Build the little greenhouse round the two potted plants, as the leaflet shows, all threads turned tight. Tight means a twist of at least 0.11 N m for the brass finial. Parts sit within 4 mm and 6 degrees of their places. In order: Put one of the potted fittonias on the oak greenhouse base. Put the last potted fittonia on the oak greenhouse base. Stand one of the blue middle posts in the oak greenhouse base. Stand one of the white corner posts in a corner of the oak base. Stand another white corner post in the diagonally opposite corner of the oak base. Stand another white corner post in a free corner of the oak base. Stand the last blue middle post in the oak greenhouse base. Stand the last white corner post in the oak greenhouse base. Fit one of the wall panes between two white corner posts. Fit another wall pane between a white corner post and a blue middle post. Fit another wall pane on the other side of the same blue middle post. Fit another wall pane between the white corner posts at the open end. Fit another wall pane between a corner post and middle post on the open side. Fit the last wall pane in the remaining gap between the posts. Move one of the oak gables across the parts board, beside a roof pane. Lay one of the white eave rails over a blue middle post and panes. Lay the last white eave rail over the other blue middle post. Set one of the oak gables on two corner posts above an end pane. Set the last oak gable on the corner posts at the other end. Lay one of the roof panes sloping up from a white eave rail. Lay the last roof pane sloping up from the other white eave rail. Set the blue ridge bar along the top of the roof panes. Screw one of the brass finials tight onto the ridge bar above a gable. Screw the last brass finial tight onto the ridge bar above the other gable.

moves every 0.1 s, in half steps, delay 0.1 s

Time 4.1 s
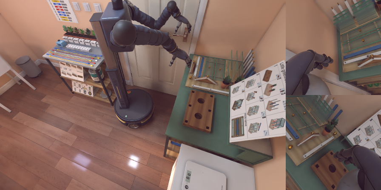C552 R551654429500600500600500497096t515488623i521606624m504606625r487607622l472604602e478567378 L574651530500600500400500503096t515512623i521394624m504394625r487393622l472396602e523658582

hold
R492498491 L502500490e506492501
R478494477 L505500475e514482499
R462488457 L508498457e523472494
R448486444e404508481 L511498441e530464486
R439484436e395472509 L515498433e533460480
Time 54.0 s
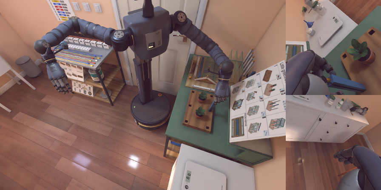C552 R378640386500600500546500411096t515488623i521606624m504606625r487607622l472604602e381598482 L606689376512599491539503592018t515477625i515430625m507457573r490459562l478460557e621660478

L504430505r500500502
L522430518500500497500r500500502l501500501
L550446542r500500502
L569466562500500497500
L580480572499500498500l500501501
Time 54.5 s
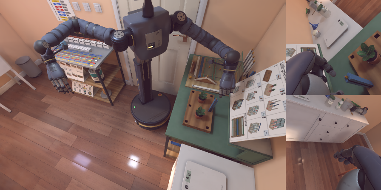C552 R378640385500600500546500411096t515488623i521606624m504606625r487607622l472604602e381598482 L611673380514599491539503592019t515477625i515430625m507457574r490459565l479460559e626653479

L581490573499500496500
L581492573499500496500
L580494572499500496500
L581494570499498496500
L581496570501498494500
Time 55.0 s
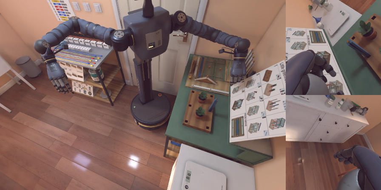C552 R378640386500600500546500411096t515488623i521606624m504606625r487607622l472604602e381598482 L633670399517598490540503592019t515477625i515430625m507457574r490459566l478461560e632647500

L581496570501500494500
L580496572499500496500
L581494573499498496500
L581494573501498494500e500456557
L580496572499500493500
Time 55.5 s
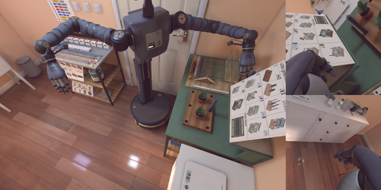C552 R378640386500600500546500411096t515488623i521606624m504606625r487607622l472604602e381598482 L653668417522597489539502592019t515477625i515430625m507457574r490459566l478461560e633639518

L580496572498500494500
L580496572499498496500
L581494570501498494500
L581494570501500494500
L580496572499500496500
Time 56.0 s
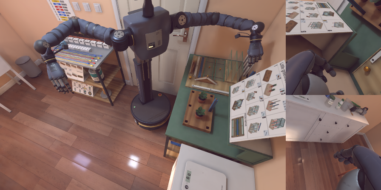C552 R378640386500600500546500411096t515488623i521606624m504606625r487607622l472604602e381598482 L677667438527595488538501593019t515477625i515430625m507457574r490459566l478461560e633628529

L580498572499498496500
L579508570
L574518564500500497500
L555530548
L529538525500500497500
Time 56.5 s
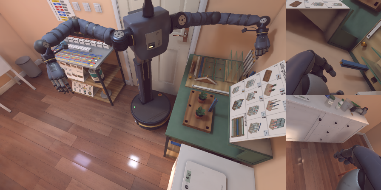C552 R378640386500600500546500411096t515488623i521606624m504606625r487607622l472604602e381598482 L699668456530594487538501593019t515477625i515430625m507457574r490459566l478461560e633629529

L509532508
L501516502
hold
hold
hold
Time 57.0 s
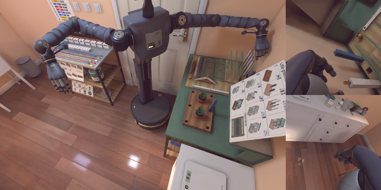C552 R378640386500600500546500411096t515488623i521606624m504606625r487607622l472604602e381598482 L702674460532594487538500593019t515477625i515430625m507457574r490459566l478461560e633632527

hold
Le499512496
Le497526490
Le496536485
Le496536483
Le495536478
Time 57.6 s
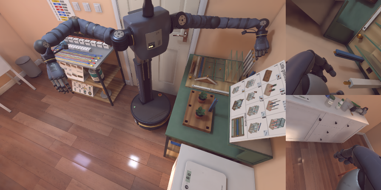C552 R378640386500600500546500411096t515488623i521606624m504606625r487607622l472604602e381598482 L703674460532594487538501593019t515477625i515430625m507457574r490459566l478461560e632636525

Le495534475
hold
hold
hold
L500518497
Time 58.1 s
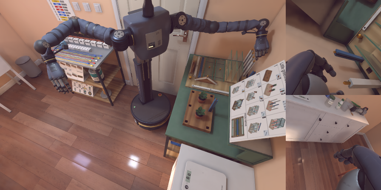C552 R378640386500600500546500411096t515488623i521606624m504606625r487607622l472604602e381598482 L703674460532594487538500593019t515477625i515430625m507457574r490459566l478461560e631643521

L502540496
L502554496
L502554499
L500550500502500499500
L501540502
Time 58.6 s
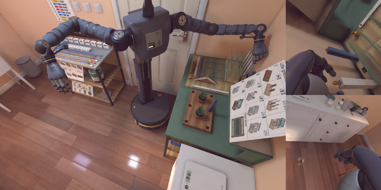C552 R378640386500600500546500411096t515488623i521606624m504606625r487607622l472604602e381598482 L703684459531594487538500593019t515477625i515430625m507457574r490459566l478461560e630646520

L500522500
L499508498
hold
Lt500495500i500504500
Lt500494500i500505500
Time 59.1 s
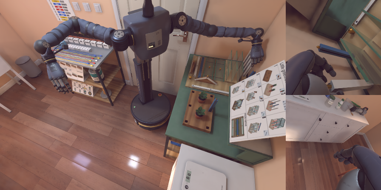C552 R378640386500600500546500411096t515488623i521606624m504606625r487607622l472604602e381598482 L703689459532594487537500593019t515477625i515430625m507457574r490459566l478461560e629649519

hold
Lt500501500i500505500
L500500500i500505500
Lt500501499i500505500
Li500505500
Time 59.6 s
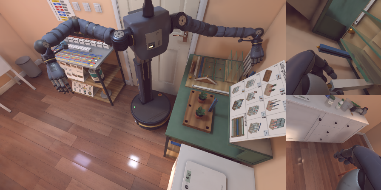C552 R378640386500600500546500411096t515488623i521606624m504606625r487607622l472604602e381598482 L703689459532594488537499593014t515476625i516438626m507456574r490459566l478461560e629649519

Li500505500
Li500505500
Li501506500
Li501506500
Lt500499500
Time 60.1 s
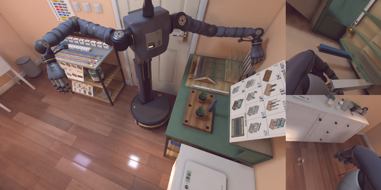C552 R378640386500600500546500411096t515488623i521606624m504606625r487607622l472604602e381598482 L703689459532594487537500593011t515476624i516444626m507456574r490459566l478461560e629649519

Lt501492499i501507497m500500499l501500499
Lt501484497i502512495m500500497r500500497l501500497
L500498500t502480495i503515493
L500486500i503515493m500500497r500500497
L500474500t502480495i503518493m500500497r500500497l501499497
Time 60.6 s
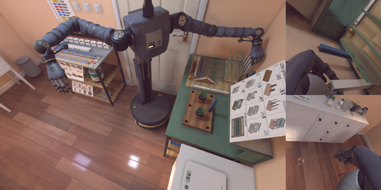C552 R378640386500600500546500411096t515488623i521606624m504606625r487607622l472604602e381598482 L703689459532594488537500593008t515474624i518447626m507456572r490459563l479461557e629649519

L500468500i501517493m500500497
L500472500m500500497r500500497
L500482500t502481495m500500497r500500497l500500498
hold
Lm500500497r500499497l500500498
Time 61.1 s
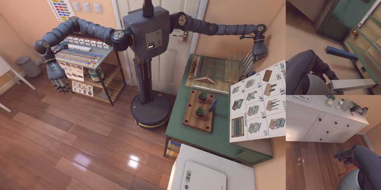C552 R378640386500600500546500411096t515488623i521606624m504606625r487607622l472604602e381598482 L703683459532594487537500593008t515474625i516447626m507456568r490460560l479460554e630646520

hold
L500496500m500500497l500499499
L499480498501496502500
L497458497501492502500m500499498r499499499l500499499
L491430492503488500500
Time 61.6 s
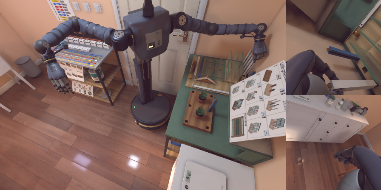C552 R378640386500600500546500411096t515488623i521606624m504606625r487607622l472604602e381598482 L703680459532594489536499593008t515474624i516447626m507456563r490459557l479459552e630646520

L483410488504484499500
L472402479504482499500
L460408468504480502500
L446418457504478502500
L437430449504476502500
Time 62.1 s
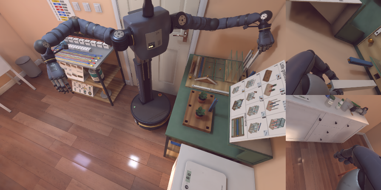C552 R378640386500600500546500411096t515488623i521606624m504606625r487607622l472604602e381598482 L696657454533594497520496598008t515474624i516447626m507455563r490458556l478459551e632638524

L429442442504474502500
L425450440505472503500t503481495r500499499l500499500
L422454437505472503500
L422456437505472503500
L422458437505472503500
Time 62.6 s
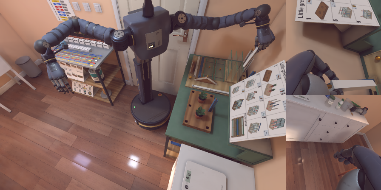C552 R378640386500600500546500411096t515488623i521606624m504606625r487607622l472604602e381598482 L676642438530595510496491599008t515474624i516447626m507455563r490457556l478458551e634635519

L421458436505470503500
L421458436505470503500
L421460436505470503500e503478404
L418464435505468506500e503456419
L419466437505468506500e500444425
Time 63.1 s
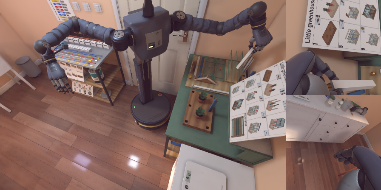C552 R378640386500600500546500411096t515488623i521606624m504606625r487607622l472604602e381598482 L654631422523595523469485594008t515474624i516447626m507455563r490457556l478458551e636633496

L419470437505468506500e493440420
L418472435505468506500e489434424
Re500500500 L417476434505468506500e484422430
L420478434504468505500e476412434
L419482437502468506500e469416435
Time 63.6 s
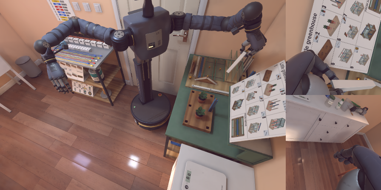C552 R378640386500600500546500411096t515488623i521606624m504606625r487607622l472604602e381598482 L633624407511594532446479581008t515474625i516447626m507455563r490457556l478458551e634616476

L419484437502468506500e461426434
L418488435502468506500e451432429
L417492434501468507500e444440429
L417494434501468507500e437452427
L415496435501468507500e430462428
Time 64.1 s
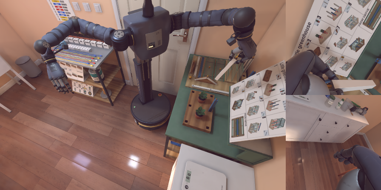C552 R378640386500600500546500411096t515488623i521606624m504606625r487607622l472604602e381598482 L608620387494593535424473559008t515474625i516447626m507455563r490457556l478458551e622596458

L415498435501470507500e423464432
L417500437501472507500e416460439
L420508441499472506500e417460449
L430520446499474506500e421472454
L450526461498480504500e442488465
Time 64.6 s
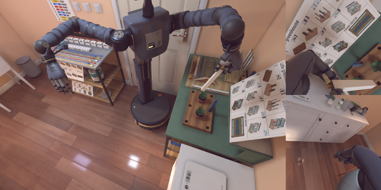C552 R378640386500600500546500411096t515488623i521606624m504606625r487607622l472604602e381598482 L586621371479592533412467535008t515474625i516447626m507455563r490457556l478458551e601586440

L470526476498486504500e467502478
L488516489
hold
L501500502t504480494i503516493
hold
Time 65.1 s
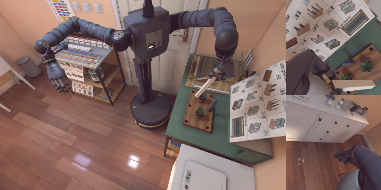C552 R378640386500600500546500411096t515488623i521606624m504606625r487607622l472604602e381598482 L579626366474592530411465528008t515474625i517447626m507455563r490457556l478458551e592585435

hold
hold
Lt502482495i501518493 B496500496
B484500484
B468501467
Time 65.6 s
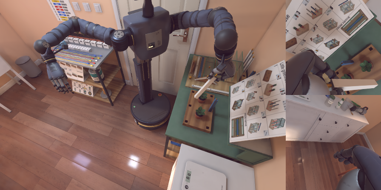C552 R377640387500600500545501411096t515488623i521606624m504606625r487607622l472604602e381598483 L578626365474591531411465529008t516472624i516445626m507455563r490457556l478458551e592585435

R490498513 L490492510 B455502454
B449502448
L490492513 B450502450
B458502458
B472501472
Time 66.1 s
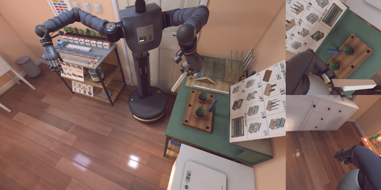C552 R350640434500600500529500404096t515488623i521606624m504606625r487607622l472604602e372598523 L544625378480592534417466544008t516472624i516445626m507455563r490457556l478458551e572585441

R511500485 L514508486 B490500489
R510502484 B509500491
L505506488 B526500478
R500502490 B540499462
R496502495 L495504491502500499500 B550498452
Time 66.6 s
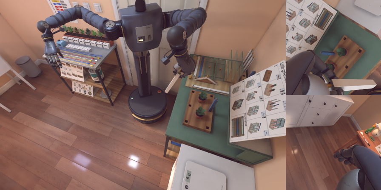C552 R346640441500600500522500403096t515488623i521606624m504606625r487607622l472604602e372598534 L536626371482592536421465550008t516472624i516445626m507455563r490457556l478458551e566585438

R496502498 B555498448
B553498450
Lt500483495 B546498457
B533499469
B517500485
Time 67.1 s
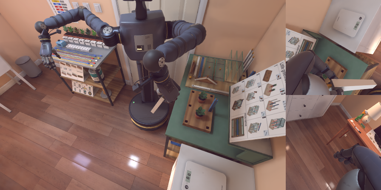C552 R339640439500600501505501400096t515488623i521606624m504606625r487607622l472604602e381598527 L513627337489591539430465563008t516472624i516445626m507455563r490457556l478458551e554585398

R502498509 L503494513 B505500502
B502500519
L506496508 B503500536
R504498492 L508502494 B505500551
R504500486 L507506489 B507500562
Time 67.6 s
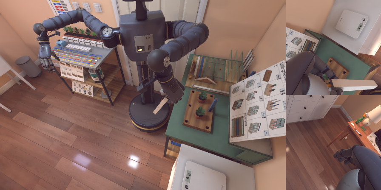C552 R341640430500600500510500401096t515488623i521606624m504606625r487607622l472604602e381598520 L521625337487592538427466559008t515472624i516445626m507455563r490457556l478458551e557585395

L506502495501498502500 B509500568
B509500570
R501498504 B508500569
B507500564
L498500501 B506500554
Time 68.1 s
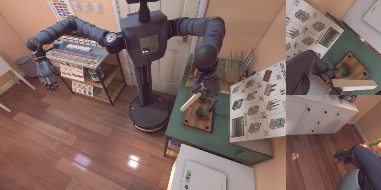C552 R362640388500600500535500406096t515488623i521606624m504606625r487607622l472604602e376598487 L559626344477591533414465538008t515472624i516445626m507455563r490457556l478458551e578585409

B505500540
R497500503 L496500498 B503500524
hold
R494500505 L494498502499502498500
hold
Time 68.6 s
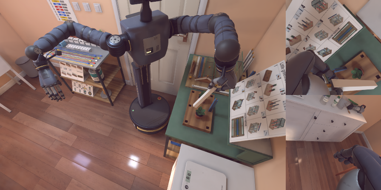C552 R373640373500600500544500410096t515488623i521606624m504606625r487607622l472604602e377598470 L574626350474591531411465529008t515472624i516445626m507455563r490457556l478458551e587585419

hold
hold
hold
hold
L498498501
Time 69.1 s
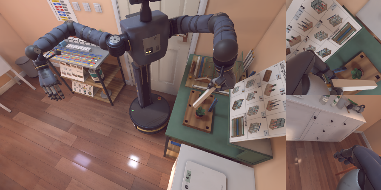C552 R372640373500600500544500410096t515488623i521606624m504606625r487607622l472604602e377598470 L573626350475592531411465530008t515472624i516445626m507455563r490457556l478458551e587585419

hold
hold
L501516504500498500500
L501536507500494500500
L500560513500490503500
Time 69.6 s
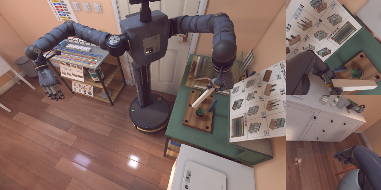C552 R372640374500600500544500410096t515488623i521606624m504606625r487607622l472604602e377598470 L573628350475592530411466529008t515472624i516445626m507455563r490457556l478458551e588585419

L498576517501488504500
L501588520501484504500
L499592521498480504500e535536510
L499594521498478504500
L499592521499478506500
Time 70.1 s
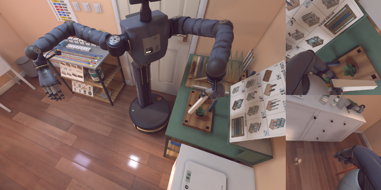C552 R372640373500600500544500410096t515488623i521606624m504606625r487607622l472604602e377598470 L572650355467591526409463516008t515472624i516445626m507455563r490457556l478458551e596595420

L499594521501480504500
L498592520500482503500
L498588517500484503500e515540506
L499578514498488504500
L499560508498492501500
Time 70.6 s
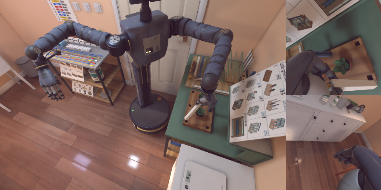C552 R372640373500600500544500410096t515488623i521606624m504606625r487607622l472604602e377598470 L571675360460590519409459500008t515472624i516445626m507455563r490457556l478458551e602607422

L501542504
L500520500500500500500
hold
hold
hold
L500498500497508497500
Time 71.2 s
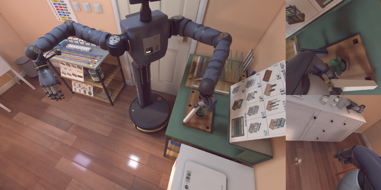C552 R372640373500600500544500410096t515488623i521606624m504606625r487607622l472604602e377598470 L571683360459590518409459498008t515472624i516445626m507455563r490457556l478458551e603612422

L500500500496514495500
L500500500494520492500
L499498498491526492500
L497498500490532490500
L497498500491532489500
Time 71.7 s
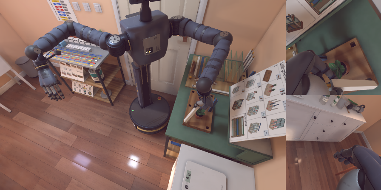C552 R372640373500600500544500410096t515488623i521606624m504606625r487607622l472604602e377598470 L572682360467592519408464514008t515472624i516445626m507455563r490457556l478458551e604611423

L499498498491530489500e505486506
L499498498492528491500
L500500500494522492500
L500500500495516497500
L500500500496508498500
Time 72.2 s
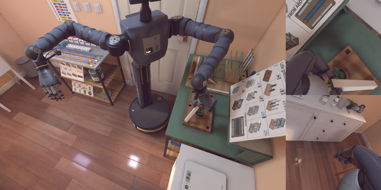C552 R372640374500600500544500410096t515488623i521606624m504606625r487607622l472604602e377598470 L571682360481596519412474540008t515472624i516445626m507455563r490457556l478458551e605608424

L500498500499504498500
hold
hold
L498510501
L500518503
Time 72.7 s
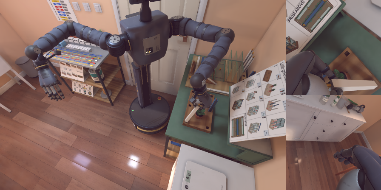C552 R372640374500600500544500410096t515488623i521606624m504606625r487607622l472604602e377598470 L572682360482597519414476544008t515472624i516445626m507455563r490457556l478458551e606608424

L505516503
L511506504
L512500505
L509500505
L500498500502502496500t503483495i504519492
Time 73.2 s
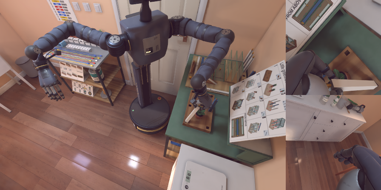C552 R372640373500600500544500410096t515488623i521606624m504606625r487607622l472604602e377598470 L573685361482597519414476544008t515472624i516445626m507455563r490457556l478458551e607610425

L489496496504502489500e476488481
L475496489506500482500
L467496486509500477500
L463498484511500475500
L463500484511500475500
